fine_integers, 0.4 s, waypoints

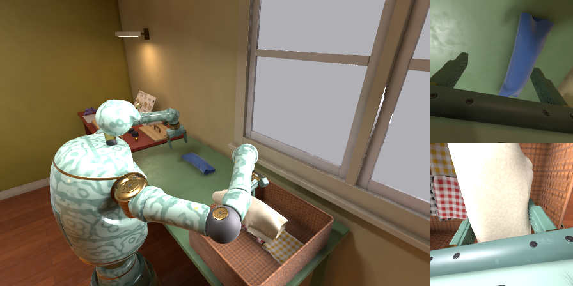R 434 -392 222, -5 -17 -98, -95 -28 10, 72. L 552 369 166, 14 0 -99, 99 1 14, 103. Base. Camera -69 -872 819, 54 73 -43, 80 -60 0
43403,-39187,22178,23855,-17734,888,7194,55220,36873,16589,21395,21606,1506,10260,0,0,0

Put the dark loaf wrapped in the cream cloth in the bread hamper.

42235,-39927,21087,21404,-20562,570,6975,55204,36906,16579,21391,21607,1505,10260,-1,-3,1
